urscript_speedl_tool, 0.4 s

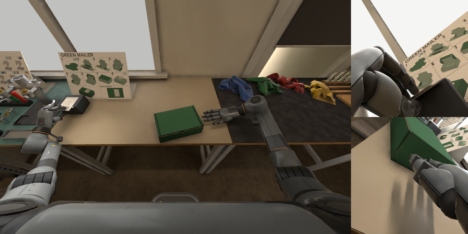R 263 586 408, -21 98 4, -97 -21 10, 28, tips 58 103 74, 33 143 97, 6 153 101, -22 144 97. L -661 515 456, -1 44 90, 1 90 -44, 8, tips 17 -31 124, 24 -56 125, 6 -55 125, -13 -53 121. Base. Head 0 52. Camera 1393, 0 79 62, 100 0 0

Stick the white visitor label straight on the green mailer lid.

speedl(in_tool([0.000, 0.000, 0.000, 0.00, 0.00, 0.00]), a=5) # right
rq_move(180) # right
set_thumb([0.000, 0.000, 0.000]) # right
set_index([0.000, 0.000, 0.000]) # right
set_middle([0.000, 0.000, 0.000]) # right
set_ring([0.000, 0.000, 0.000]) # right
speedl(in_tool([0.000, 0.000, 0.000, 0.00, 0.00, 0.00]), a=5) # left
rq_move(255) # left
set_thumb([0.000, -0.018, 0.002]) # left
set_index([0.000, 0.000, 0.000]) # left
set_middle([0.000, 0.000, 0.000]) # left
set_ring([0.000, -0.001, 0.003]) # left
set_base([0.000, 0.000, 0.000])
set_head([0.00, 0.00])
